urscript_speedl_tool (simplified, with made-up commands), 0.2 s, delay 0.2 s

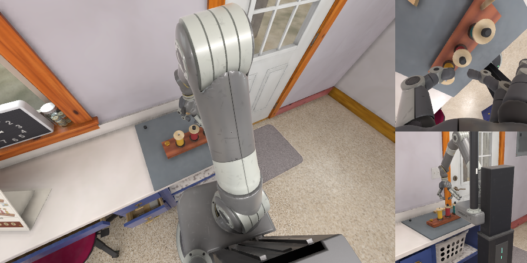R -28 665 522, 5 100 -3, 87 -6 -49, 25, tips 0 -25 158, 30 124 157, 0 23 160, -30 121 160. Base. Head -15 56. Camera 1661, 0 82 57, 100 0 0

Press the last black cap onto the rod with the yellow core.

speedl(in_tool([-0.046, -0.219, 0.023, 0.00, 0.01, -0.07]), a=5)
rq_move(213)
set_thumb([0.000, 0.000, 0.000])
set_index([0.000, 0.000, 0.000])
set_middle([0.000, 0.000, 0.000])
set_ring([0.000, -0.007, 0.003])
set_base([0.000, 0.000, 0.00])
set_head([0.00, 0.00])
